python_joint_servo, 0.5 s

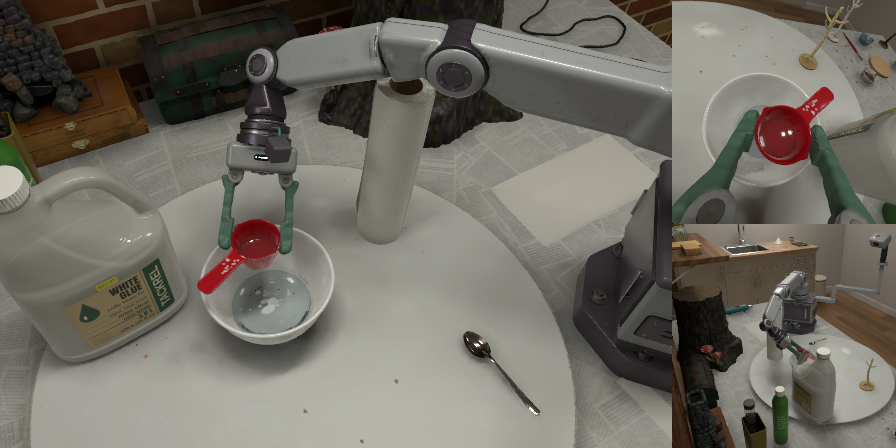R joints 0 81 33 -132 -83 -124, 544 159 133, -16 73 -66, 95 31 11, 60. Camera 296 572 777, 20 -58 -79, -94 -33 1
arm.servo_j([0.001, 1.416, 0.577, -2.309, -1.451, -2.172])
arm.gripper.move(0.060)

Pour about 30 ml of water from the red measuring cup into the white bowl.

arm.servo_j([0.027, 1.362, 0.619, -2.306, -1.448, -2.153])
arm.gripper.move(0.051)
